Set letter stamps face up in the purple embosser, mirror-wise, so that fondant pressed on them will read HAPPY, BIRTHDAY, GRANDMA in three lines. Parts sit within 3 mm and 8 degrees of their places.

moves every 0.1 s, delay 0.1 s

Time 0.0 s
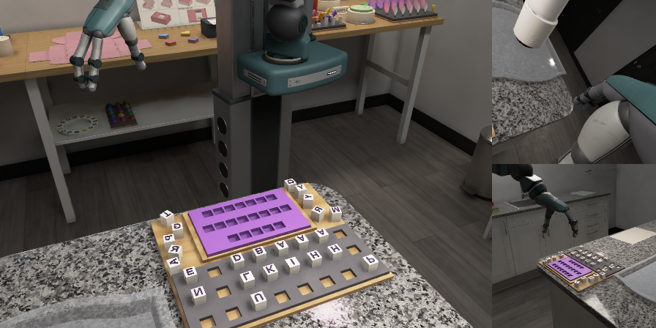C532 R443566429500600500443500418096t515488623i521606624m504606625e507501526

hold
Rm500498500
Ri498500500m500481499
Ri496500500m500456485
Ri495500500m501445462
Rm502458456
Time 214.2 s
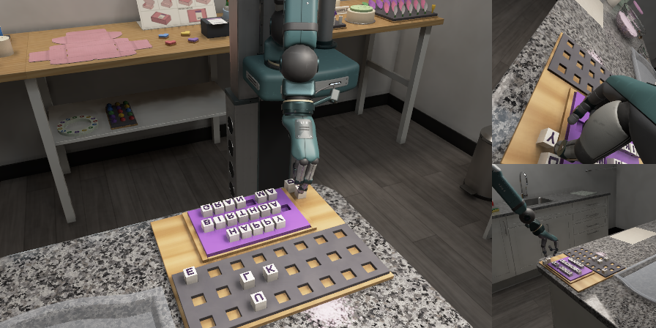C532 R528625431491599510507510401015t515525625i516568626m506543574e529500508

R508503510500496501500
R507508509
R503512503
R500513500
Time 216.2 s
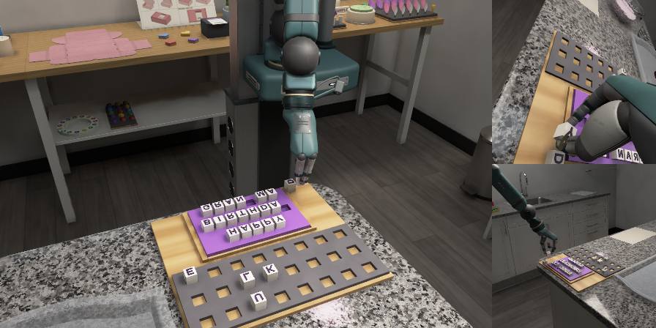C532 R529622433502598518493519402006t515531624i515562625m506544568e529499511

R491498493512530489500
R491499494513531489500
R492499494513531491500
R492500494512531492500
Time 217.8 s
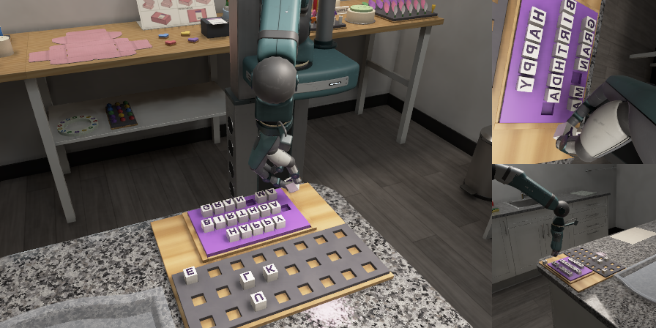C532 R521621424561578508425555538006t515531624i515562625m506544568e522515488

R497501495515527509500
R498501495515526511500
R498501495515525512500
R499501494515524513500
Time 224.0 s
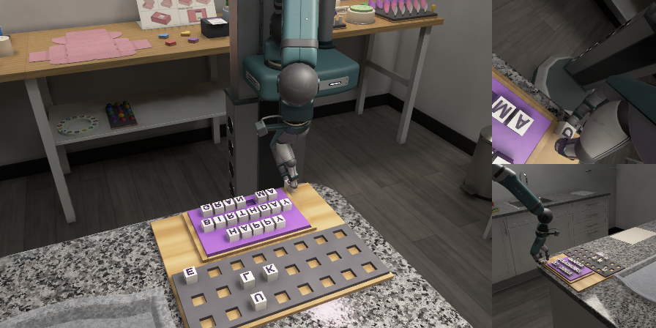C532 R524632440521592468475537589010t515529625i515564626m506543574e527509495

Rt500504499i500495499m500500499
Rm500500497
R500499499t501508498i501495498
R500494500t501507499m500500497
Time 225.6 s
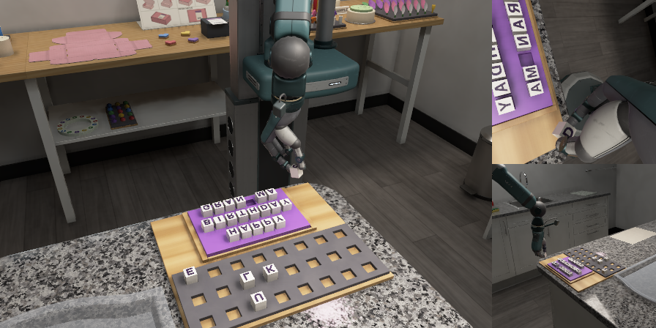C532 R526622440552583478433555550008t515530625i516562626m507543569e527502505

R503500498491465498500
R504500498492465500500
R505501498492465501500
R505501498492464502500
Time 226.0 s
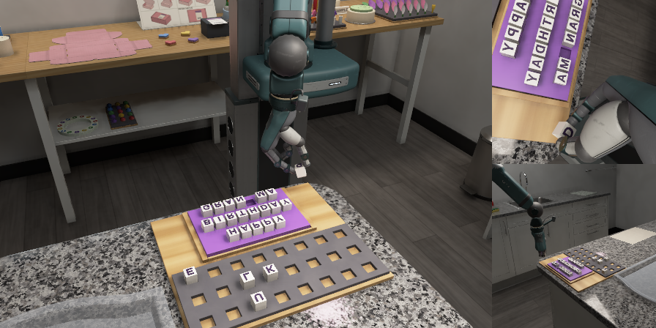C532 R528622440560580496420560505008t515530625i516562626m507543569e526501507

R505502498492464503500
R505502497493466503500
R506502498493468504500
R505502498494473504500
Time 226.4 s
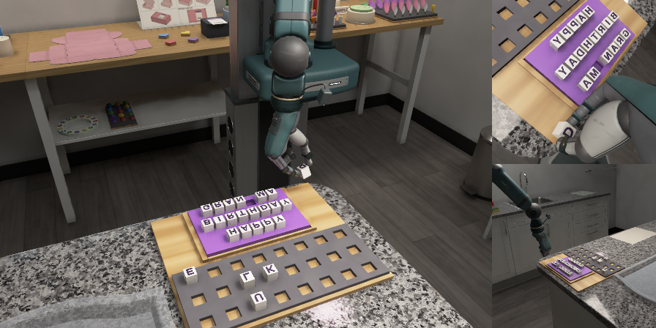C532 R530623440554583516427556461008t515530625i516562626m507543569e527501508

R504502499496480503500
R503501500498489502500
hold
R500500500
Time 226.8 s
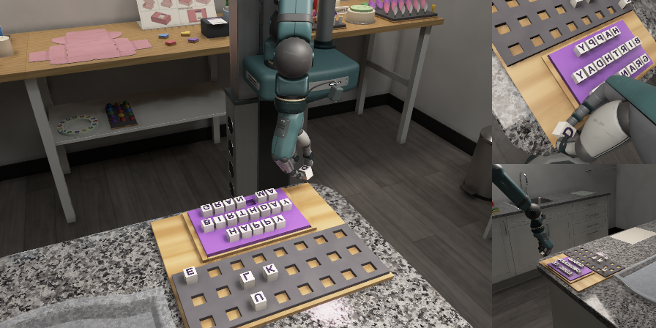C532 R531623440546585525437551441008t515530625i516562626m507543569e527501508

R500500500500500500500
hold
R500502500
R500514500500501500500t501505499
R499525500
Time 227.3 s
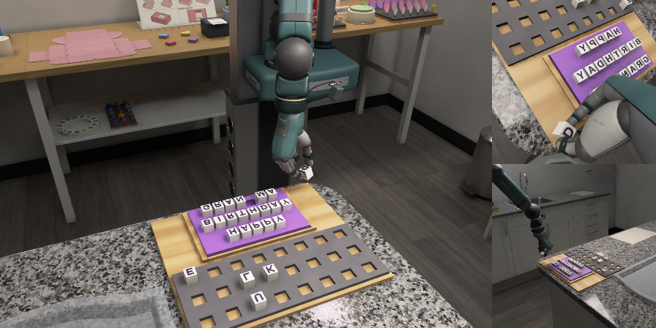C532 R531624440546586525437551441007t515530625i516562626m507543569e528501508

R499522500499501500500
R499511500t501504499i500496499
R500503501t500501500i500499500
Rt500499500i500501500
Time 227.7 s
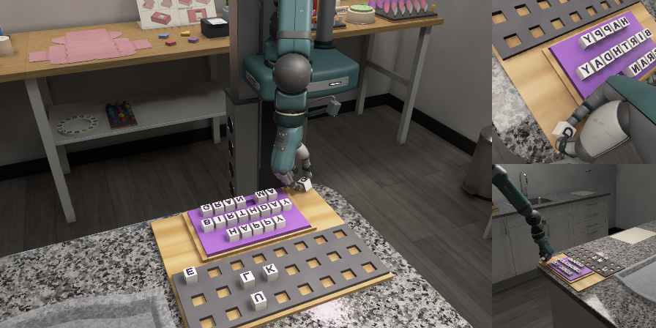C532 R531631440546586523437550441008t515530625i516562626m507543569e527503503

Rt500497500i500503500
Rt500496500i500505500
R500500500t500494499i500508499m500500502
Rt500497499i500505499
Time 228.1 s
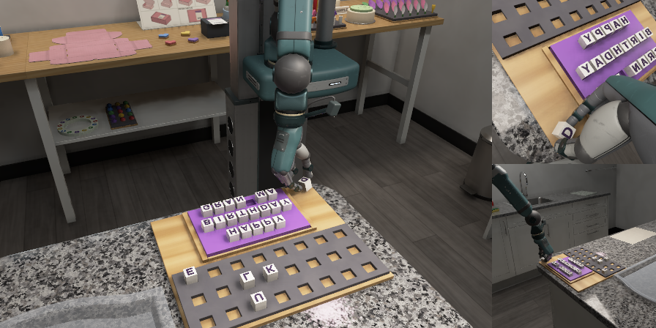C532 R531632440546586523437550441012t515527625i516565626m507543569e527503502

Rt500499500m500501503
Rm500500502
Rm500500502
Rm500500502
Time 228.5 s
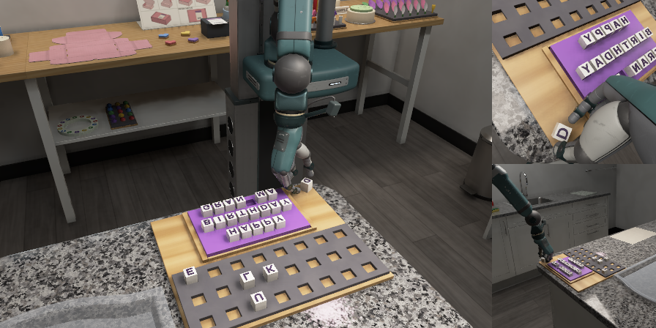C532 R531632440546586523437550441018t515524625i516570625m507543572e527504502

R500499500i500499500m500500502
hold
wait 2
R500495500t500504499i500499500
R500489500t500505499i500497499m500500498
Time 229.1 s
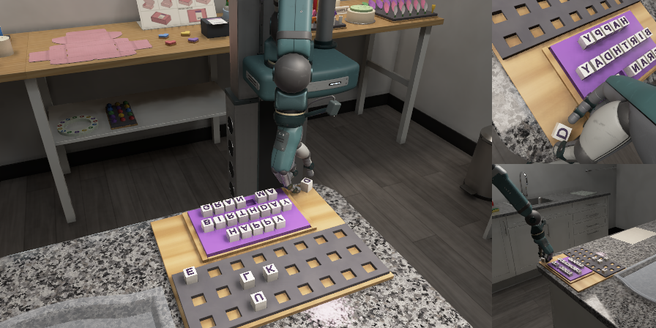C532 R531631440546586523437550441017t515524625i516569625m507543574e527503503

R500482500t500503500i500499500m499500500
R500479500500499500500t500503500i500498500m500500498
R501485500499493501500i500498500m500500498
R501494499497486503500t500498500i499500500m500500502
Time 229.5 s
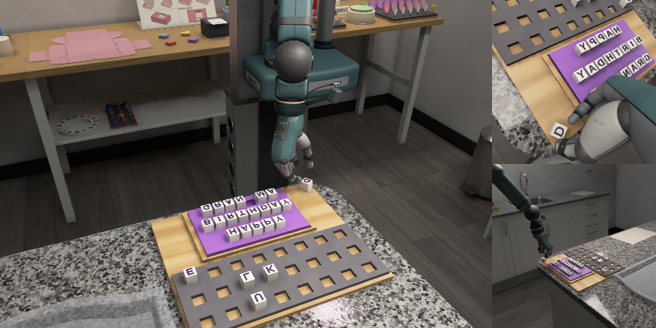C532 R531624440545586524437550440012t515528624i516567625m506543572e527501507

R502499499495479504500m500500502
R503499499494474506500
R505499499493469508500m500500501
R505499499492467509500
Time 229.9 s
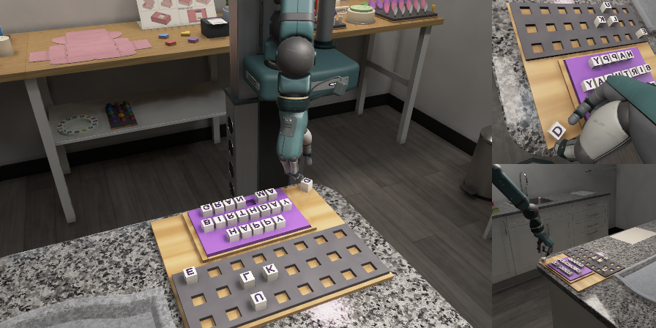C532 R531623440531590530456541420014t515526624i515568625m506543574e528500509

R506500500491466510500
R506500501491466511500
R506500501491466512500
R506500501491466513500
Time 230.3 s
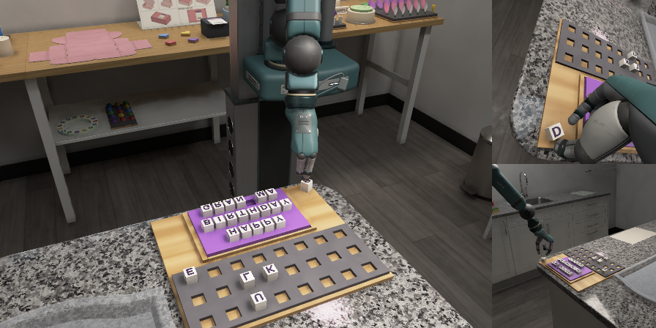C532 R532624439503596526495526404014t515526624i515568625m506543574e529499511

R505501502491466514500
R505502503491467515500
R505503504491468515500
R505503504491469516500
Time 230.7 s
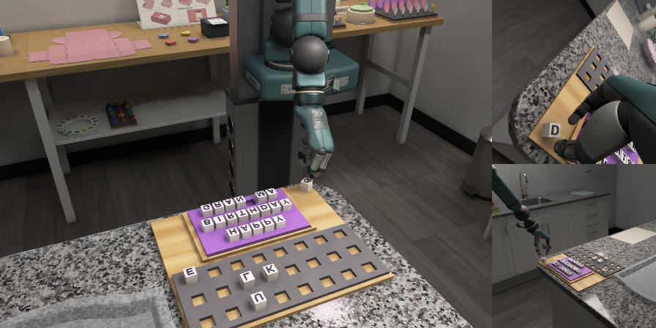C532 R533624440474596508536517408014t515526624i515568625m506543574e531498514

R505503503491470516500
R504503503492473515500
R503503503493478513500
R502503503495484510500
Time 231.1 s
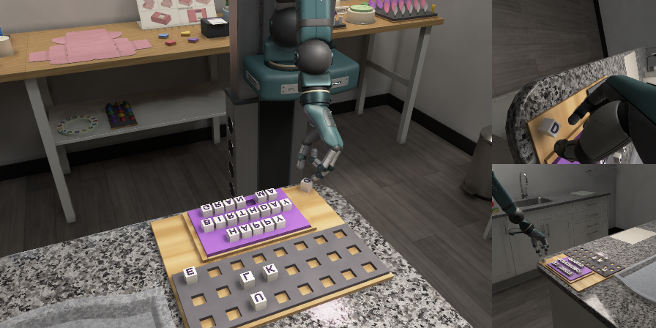C532 R533625440455588483565519427014t515526624i515568625m506543574e532497515

R502509502497491506500
R501515501
R500516499
R500512499500500500500t500505500i500496500
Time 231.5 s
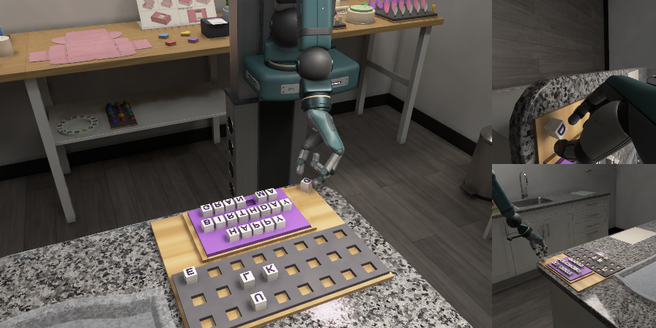C532 R534629440452584474572521434014t515526624i515568625m506543574e533499512

R500506500
R500502501i500496500
Rt500504500i501496500
Ri501496500
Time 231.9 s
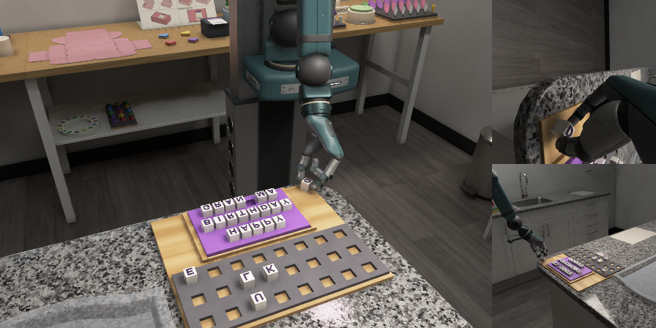C532 R534631440452583474572521434008t515531624i515564625m506543574e534500509

Rt500499500i500499500
Rt500503499i500497499m500500498
Rm500500497
R500499500t500505499i500496499m500500497
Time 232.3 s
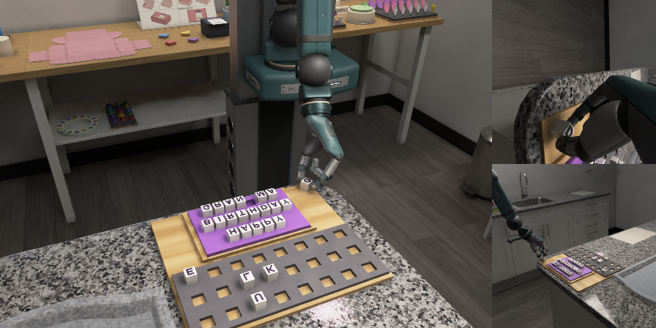C532 R534631440452583474572521434007t515531624i515563625m506543573e534500509

R500494500m500500497
R500488500m500500497
R500481500
R499478500500501499500
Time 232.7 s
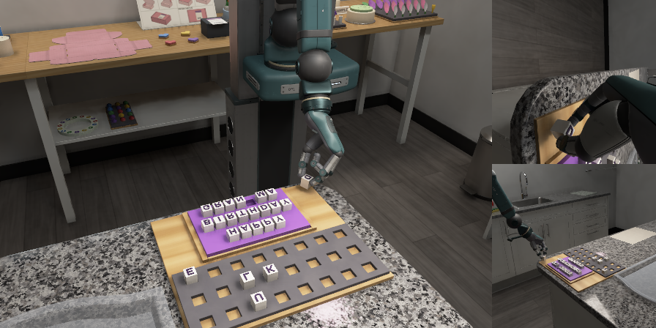C532 R534628440452583474572521434006t515532624i515563625m507543570e533499511

R497483498503506497500
R495491495506512493500
R493496492509519490500
R491497491511524488500
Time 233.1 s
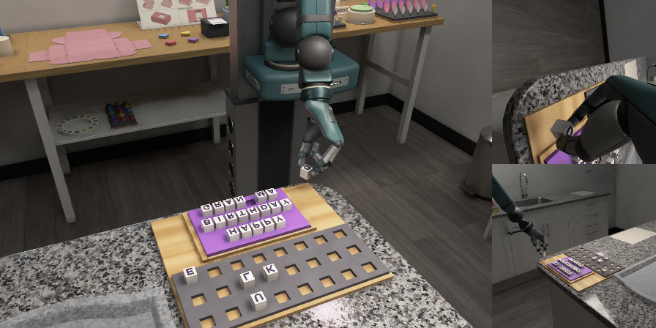C532 R533622439455588484566520427006t515532624i515563625m507543569e532496517

R488496491512528486500
R487496491512531486500
R486497491513533487500
R486498491513534488500
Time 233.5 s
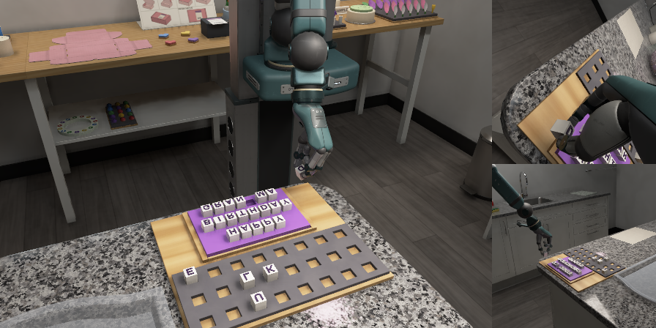C532 R529621437472595514536524410006t515532624i515563625m507543569e531498514

R485499492512534489500
R485499492512534490500
R485499493512534491500
R485500494512535492500
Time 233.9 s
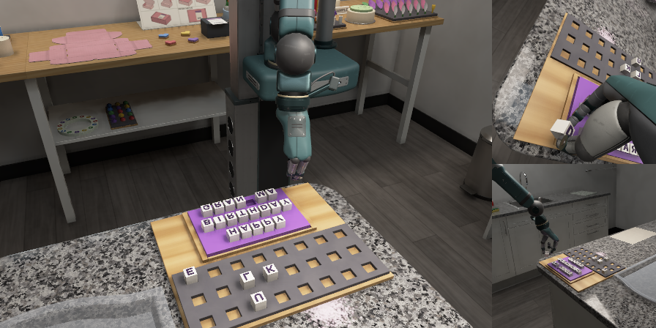C532 R525621435500592538496538408006t515532624i515563625m507543569e528501507

R485500494512535494500
R486500494512535495500
R486501495512534496500
R486501496512534497500
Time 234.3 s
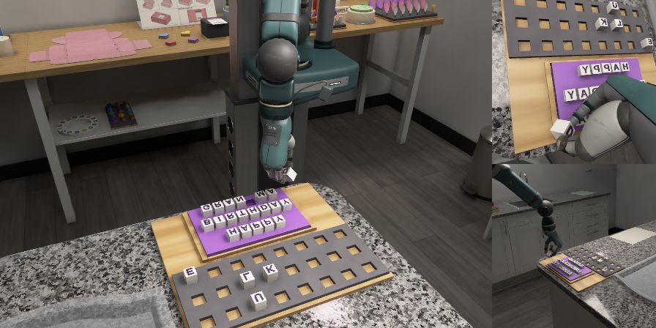C532 R520620433530584546458555428006t515532624i515563625m507543569e524505501

R487501496513534498500
R488501496513534499500
R489502496513534501500
R489501497513533502500
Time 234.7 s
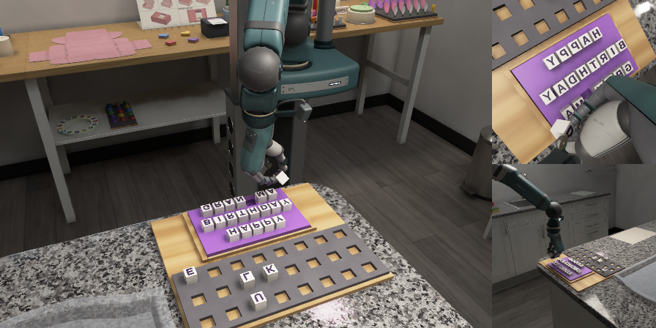C532 R515621431553575540433566466006t515532624i515563625m507543569e520510494

R490501497514532503500
R490501496515531504500
R491502496515531506500
R491501497515530507500
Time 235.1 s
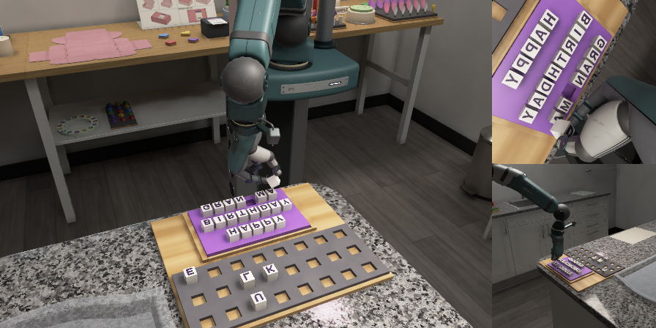C532 R511621429565571527425565512006t515532624i515563625m507543569e517515489

R492501497515530508500
R492501496516529509500
R492502495516528510500
R492501495516527511500
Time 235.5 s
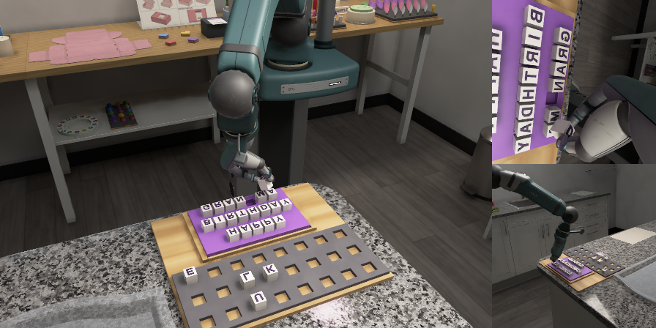C532 R508621427566574515432549555006t515532624i515563625m507543569e514522483

R493501496516526513500
R493502495517525514500
R493502495517522514500
R494502495515519513500
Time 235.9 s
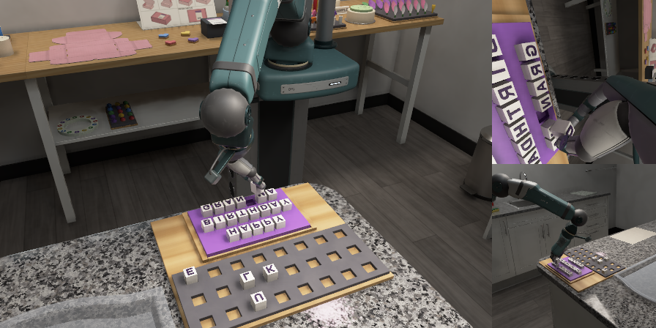C532 R504622425556582511452521585006t515532624i515563625m507543569e512532476

R495502496512516512500
R496502497510512510500
R498501498506506505500
R499500499502502502500
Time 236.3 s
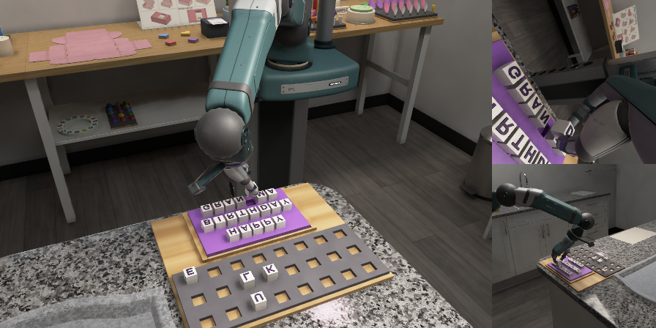C532 R502623424545588514469500595006t515532624i515563625m507543569e511542471

hold
R500500501500500500500
R500501500
R499507500499498498500
